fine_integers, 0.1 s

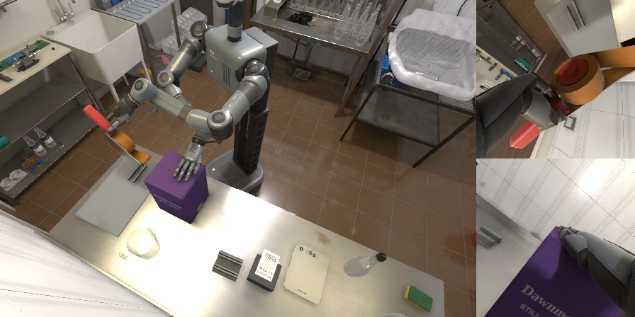R 494 277 249, 40 26 -88, 76 45 48, 26, tips 51 105 74, 33 143 96, 6 153 101, -22 145 97. L 700 17 450, 92 38 -9, -20 66 72, 15, tips 20 -28 123, 25 -61 125, 6 -59 124, -14 -58 119. Base. Camera 706 819 1195, -38 -42 -83, -79 62 4
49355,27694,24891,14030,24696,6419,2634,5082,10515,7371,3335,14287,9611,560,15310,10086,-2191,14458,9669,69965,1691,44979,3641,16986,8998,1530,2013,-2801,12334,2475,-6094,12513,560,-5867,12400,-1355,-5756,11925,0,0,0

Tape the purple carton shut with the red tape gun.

49484,27520,24139,14093,24678,6202,2609,5068,10506,7383,3339,14226,9682,560,15243,10112,-2191,14258,9873,70363,348,41329,5022,17137,10206,40,2198,-6392,10834,2274,-3682,11511,560,-4715,11859,-1383,-5682,11923,3,1,-2
